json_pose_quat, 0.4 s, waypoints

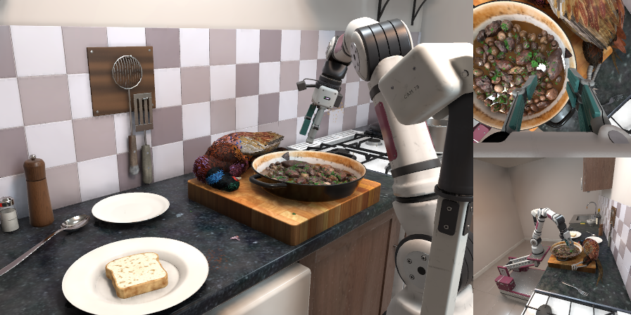R 813 -251 1092, 26 14 -96, 70 -71 8, 54. Camera 105 703 1370, 70 -65 -29, -68 -73 0
{"arm": {"position": [0.813, -0.251, 1.092], "rotation": [0.018, -0.914, -0.377, -0.147], "gripper": 0.054}}

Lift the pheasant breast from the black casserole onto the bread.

{"arm": {"position": [0.833, -0.243, 1.011], "rotation": [0.012, -0.928, -0.340, -0.154]}}
